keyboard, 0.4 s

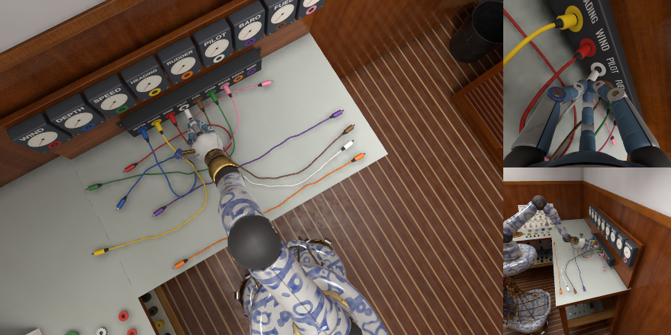R -178 1102 329, -47 47 75, 60 -45 66, 0, tips 0 -7 148, 4 3 147, -7 6 149. Base. Camera 2018, 0 98 18, 100 0 0

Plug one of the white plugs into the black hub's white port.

> d5 s9 z10 thumb 0 4 -2 index -4 -3 -4 middle 4 -3 -4
